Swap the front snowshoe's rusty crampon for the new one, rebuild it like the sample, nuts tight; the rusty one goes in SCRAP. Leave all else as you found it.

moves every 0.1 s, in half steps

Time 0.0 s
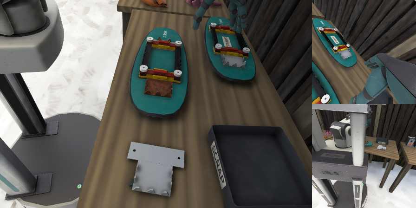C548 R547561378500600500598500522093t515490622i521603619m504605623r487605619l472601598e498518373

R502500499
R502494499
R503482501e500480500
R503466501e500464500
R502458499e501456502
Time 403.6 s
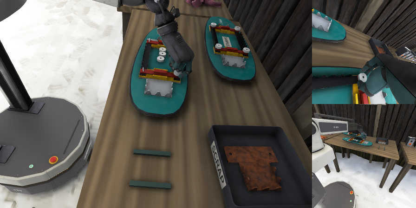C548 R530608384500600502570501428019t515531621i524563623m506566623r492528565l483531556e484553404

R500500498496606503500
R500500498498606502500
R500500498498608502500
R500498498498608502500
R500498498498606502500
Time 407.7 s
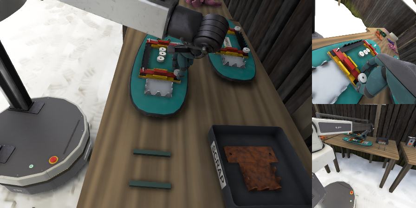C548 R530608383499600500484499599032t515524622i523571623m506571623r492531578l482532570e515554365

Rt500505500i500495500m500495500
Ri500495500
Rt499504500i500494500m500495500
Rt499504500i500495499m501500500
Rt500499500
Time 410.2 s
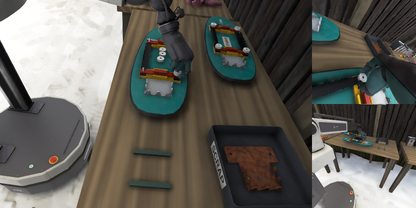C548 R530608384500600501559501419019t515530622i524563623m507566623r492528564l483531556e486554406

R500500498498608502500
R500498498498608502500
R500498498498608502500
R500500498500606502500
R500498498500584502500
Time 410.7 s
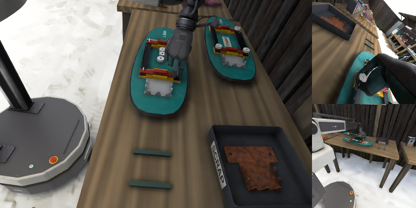C548 R530608383501600500461500408019t516530622i524563623m507566623r492528564l483531556e513554412

R500498498498542502500
hold
hold
Rt501511497i499494499m500493498
R498498500t500504499i499498500m500497500r500500499
R498496500502498500500t500499500i500501500m500501500r499500500
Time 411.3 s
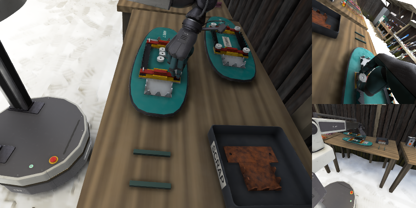C548 R530608383500600499445499417019t515530622i524562623m507566623r492528564l483531556e518554410

R500494500502494500500r499500500
R500492500500478500500i500501500m500501499r500500499
R500494500500458500500t500500499m500501500r500500499
R500496500500430500500t500498500i500502500m500503500
R500500500500404500500t500494500i500507500m500505500r500500503l500500502
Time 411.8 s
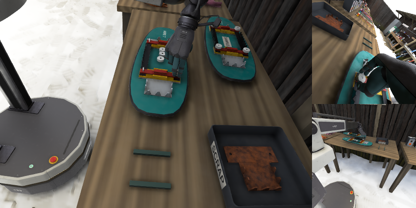C548 R530607383500600500466500406023t516528622i524565623m507568623r492528565l483531556e510553413

R498500500502392500500i499508499m500503500r500501506l500499506
R498500500502392500500t500498500l500500506
R500500500500392498500i500501499r499502508l499501509
R500500498500390498500i500499500l499501505
R498500498502394498500r499502505
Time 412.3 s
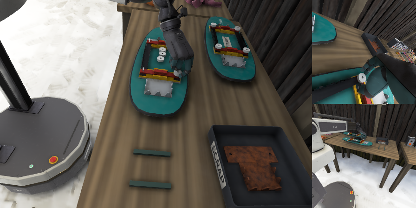C548 R530607384498600500569501428033t516524622i524572623m507571623r491530575l482531566e485552405

R500498498502396498500r500501503l500501502
R499498496502398498500l500501505
R501498496502396498500
R501498496504394497500
R501498496504392499500
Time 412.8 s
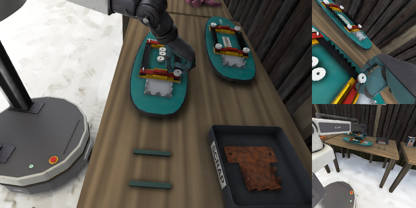C548 R529607384498600499600502507032t516524622i524571623m507571623r491531578l482532570e480552383

R502498498502392500500
R502500498502392500500
R501500496504392499500
R501500496504392501500
R501504496502390502500
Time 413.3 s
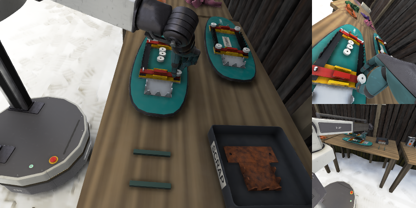C548 R529607384500600499536501593032t516524622i524571623m507571623r491531578l482532570e500553366

R504508497502394502500
R504506497502428502500
R502502500500472502500
hold
R500498498500500502500
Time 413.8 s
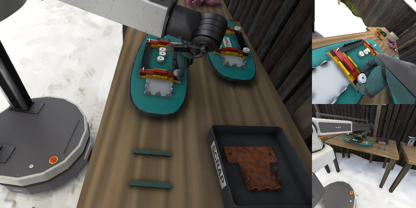C548 R529608384500600500484500599032t516524622i524571623m507571623r491531578l482532570e514554365

R502500498
hold
hold
Rt499503500i500498500m499497500
Rt499505500i500496500m499494500
Ri500496500
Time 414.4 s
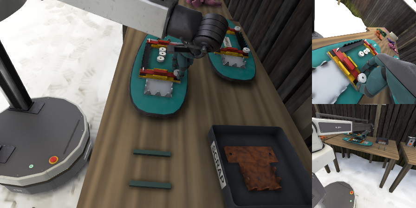C548 R530608383499600500484500599028t515526622i524569623m506568623r491531578l482532570e515554365

Rt500505500i500496500m500494500
Rt501500500i500496500m500499500
Rt500499500i500495500
Ri500495499
Rt500502499i500499500m500498499
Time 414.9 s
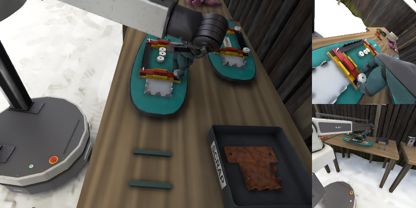C548 R530608384499600500484500599023t515527622i524563623m506566623r491531578l482532570e515554365

Rt501508498i499498499m500495498r500500498l501500499
Ri499497499r500499496l501499496
R500500500500508500500t501508498i499496499m500495498
R500500500500532500500t501509497i500495499m500494498r500499496l502499496
R500500500500560498500t501510497r500499496l502500496
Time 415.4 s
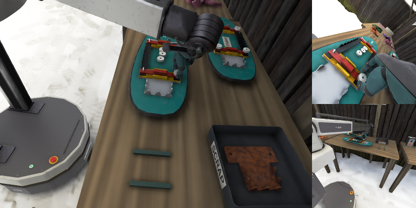C548 R530608384499600500495500600021t515529622i524563623m506565623r492530574l483531566e512554364

R500500500500584498500t501511497i499494499m500493498r500499496
R500500500500600500500t501512497r500499496l501499496
R500500500500606500500t501513496i499493498m500492497r500499496l500499496
R500500500500608498500t502514496r500499496
R500500500500608498500m499491497r500499496l500500497
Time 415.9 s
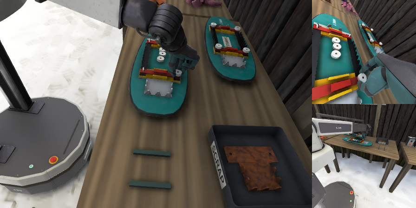C548 R530608384499600500583501556020t514530622i524563622m507566623r492529569l483530559e488554371

R500500500498606498500r500500496
R500500500498608500500
R500500502498608498500m500491497r500500497
R502500502498604498500
R502500502498602498500
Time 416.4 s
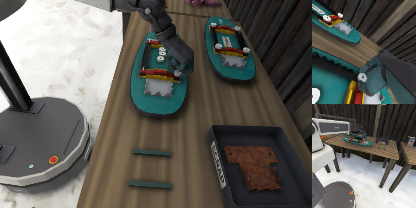C548 R530608384499600501592501461019t514530622i525563622m506565623r492528565l483530557e479553393

R502500500498604500500
R502500500498606500500
R502498500496608501500
R502498500496608501500
R502498500498608500500
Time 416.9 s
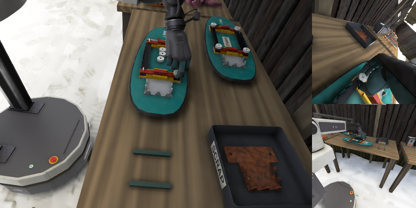C548 R530608384500600501526501403019t515530622i525563622m506565623r492528565l483530557e495554411

R502498498498608502500
R502498498498608502500
R500498500498594502500
R500498500500554502500
hold
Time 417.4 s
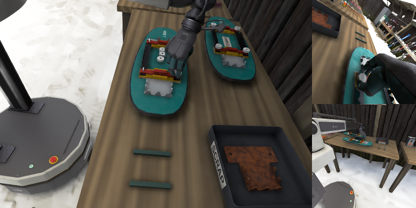C548 R530608383501600500445500417019t515530622i525563622m506565623r492528565l483530557e517554410

R500498500500502502500t502509497i498494499m500493497r500501498l501501500
Rt502508498
Rt501505498i499496499m500496498r500500499
Rt500502500i500499500m500499500r500499500l500499501
R500498500500498500500t499500500i501500500m500501500r500499501
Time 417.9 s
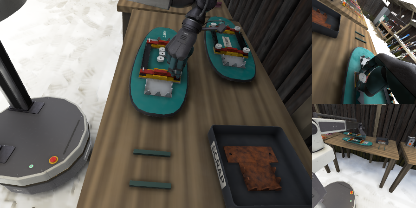C548 R530608383500600500445500417021t515529622i525564623m506566623r492528565l484531556e518554410

R500496500i500501500
R500494498500494500500t500499500m500501500
R500492498500476500500i500501500
R500494500500452500500t500496500i500503500m500503500
R500498500500424500500i500504500m500504500
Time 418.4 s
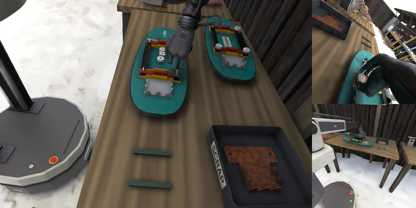C548 R530607384500600500469500405027t515526622i525567623m506569623r492528566l483530557e513553412

R500500500500402500500r500501502l500500502
R498500498500394500500i499502500r499500503l499501508
R498500498500392500500i499502500r499502506
R500500500502392498500r499501506l500501505
R500500498502392498500l500502507
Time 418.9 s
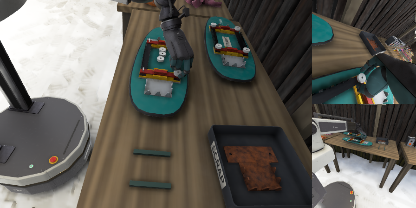C548 R530607384499600500565501424032t515524622i524571623m506571623r492529573l482531565e488552407

R498500498502394498500r500501503
R500498498502396498500r500501503l500500504
R499498496502398498500r500501502l500501502
R499498496502396498500r500501502l500501502
R502500498502394500500
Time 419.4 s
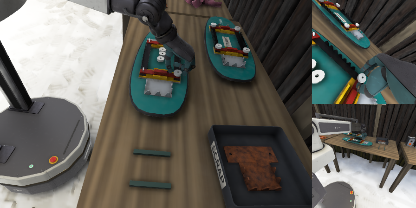C548 R529607384499600499600501502032t515524622i524571623m506571623r492531578l482532569e479552387

R502498498504392499500
R502498498504392499500
R501500496504392499500
R501500496502392502500
R502502498502392502500
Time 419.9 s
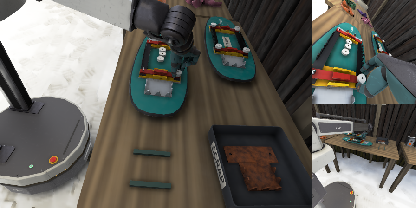C548 R529607384500600499541501591032t515524622i524571623m506571623r492531578l482533570e495553367

R502506498502392502500
R502506498503400504500
R502504498503436504500
hold
R500500498500496502500
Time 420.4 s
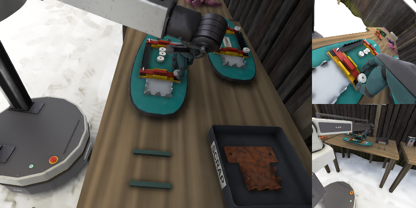C548 R529608384500600500484500599032t515524622i524571623m506571623r492531578l482533570e514554365

hold
Rt500502500i500498500m500497500
Rt500506500i500495500m500494500
Ri500495500m500494500
Rt500505500i500495500m500493500
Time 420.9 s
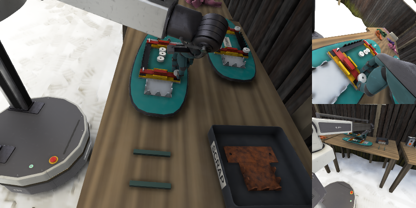C548 R529608383499600500484500599023t515528623i524566623m506566624r492531578l482533570e515554365

Rt500500499i500495500m500498500
Ri500495499m500499499
Ri500495499
Rt501509498i499498500m500493498r500500499
Rt502515496i499496499m500490497r500499496l501499497
Ri499495499l502499496
R500500500500504500500t501515496i499494499m500490497r500499496
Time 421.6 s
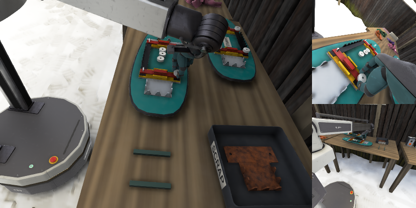C548 R529608384499600500484500599020t515529622i524563623m506565624r492531576l482532568e515554365

R502500500500526500500r500499496l502500496
R502498498500550500500t501515495r500499496l501499496
R500500498498576500500t501515495i498493498m499490496r500499496l501499496
R500500500498598500500t502517494i498492498m499488495r500499496l501499496
R500500500500606498500t502519494i498491498m499487495r500499496l501500496
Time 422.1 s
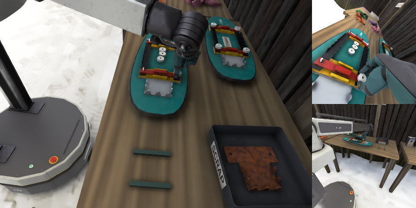C548 R530608384499600500529501596019t515530622i524563623m506565624r492529571l483531562e500554365

R500500500500608498500t502520493r500499496
R500500500500606498500i499490498r500499496l500500498
R500500500498606498500r500500496l500500498
R500500500498608498500
R500500500498608498500
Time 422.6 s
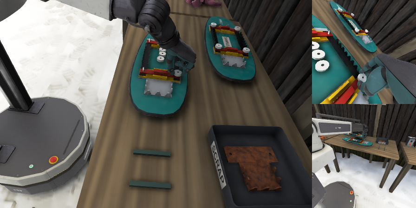C548 R530608384499600501599501515018t514530622i525562623m505565624r492528566l483531557e480553383

R500500500498604500500r500500497
R500500500498602500500
R502500500498604498500
R500500498496606501500
R500500498496608501500
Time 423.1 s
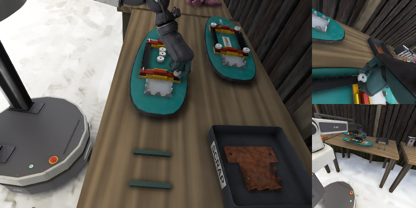C548 R530608384500600501567501426018t513530622i525562623m505565624r492528564l483531556e484553404

R502500498498608500500
R502498498498608502500t506519493
R500498498498608502500
R500500498498608502500t507513496i497494499m501490496
R500498498500602502500t507515495i497493498m500489495
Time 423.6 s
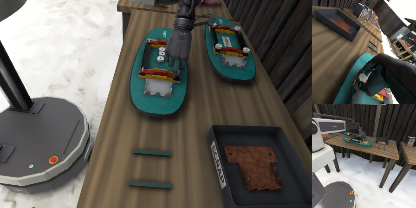C548 R530608383501600500481500402018t512530622i525562623m505565624r492528564l483531556e510554412

R498498500500566502500t508517494i497492498m500487495
R498498500500524502500t509519493i497490497m499486494
Rt510519493i497489497
R502498500500500500500
Rt508516495i498491498m500490496
Rt503506499i499496500m500496499r500500499
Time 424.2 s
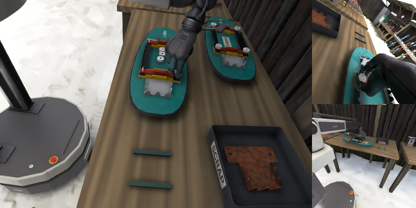C548 R530608383500600500445500417019t511530622i524564623m506564624r492528564l483531556e518554410

Rt500499500i501500500m500501500r500500499
Rr499500500
Rt501499500i500501500r499500500
R500500500t501499500m500500499r500500499
Rt501497500i499503500m500502500r500500499
Rt501494500i499507499m500507499r500500503l500500502
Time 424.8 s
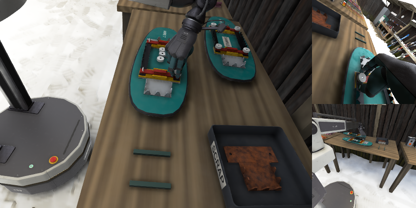C548 R530608383500600500445500417026t511527622i524567623m506568624r492528565l483531556e518554410

Rt502495500i499508499r500501506l500500505
Rt503497500i500504499m501503499r500501506l499501510
Ri500501500r499503507l499500506
Rt502500500r499502506
Rl500500505
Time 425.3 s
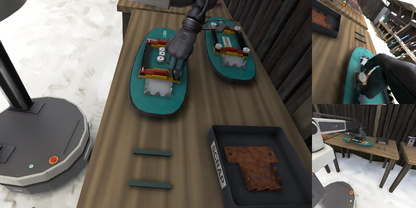C548 R530608383500600500445500417035t514523622i524572623m507572623r491530574l482531564e518554410

Rr500501503l500502506
R500498498r500501502
R500486498l500501502
R500472500500498500500l500500501
R496466509500478500500l500500501
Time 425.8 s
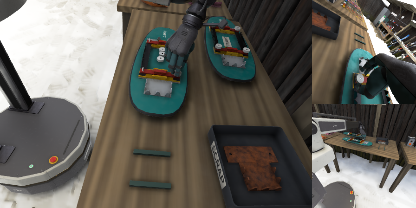C548 R530604384500600500447500415035t515523622i524572623m507572623r491532578l482532570e518551410

R487468519500452500500
R483480526500434500500
R482494530500424500500
R480500533500418500500
R480502533500418500500
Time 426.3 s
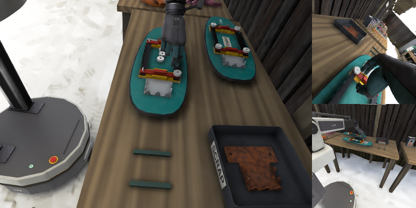C548 R525600392499600500513500401035t515523622i524572623m507572623r491532578l482532570e496547419

R480502533500418500500
R480502533502418500500
R480502533502418500500
R482502532502418498500
R482500532502418500500
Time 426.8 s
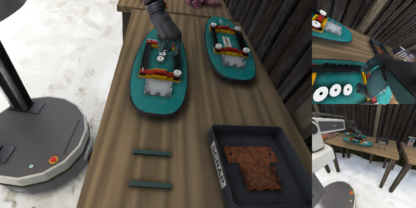C548 R519601402499600499579500439035t515523622i524572623m507572623r491532578l482532570e473547417

R482502530502420500500
R483508530502424500500
R485516525502432500500
R491526516504456499500
R499530504
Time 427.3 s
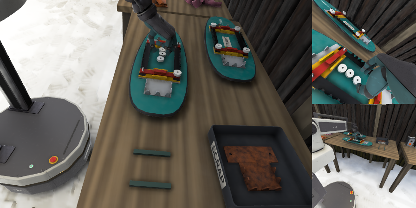C548 R515605408500600499600500491035t515523622i524572623m507572623r491532578l482532570e463550410

R502522500
hold
R500502498500500500500
hold
R502502498
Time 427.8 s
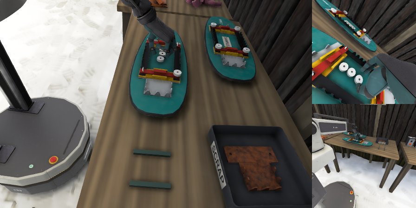C548 R515606408500600500600500491035t515523622i524572623m507572623r491532578l482532570e463552410

R502512498
R502522498
R502524498
R502522498
R500514498
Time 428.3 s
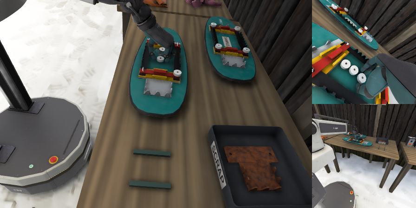C548 R515612408500600500600500491035t515523622i524572623m507572623r491532578l482532570e463556409

hold
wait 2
Rt500503500i500498500m500497500
Rt500505500i500496500m500496500
Rt500505500i500496500m500496500
Rt500504500i500496500m500496500
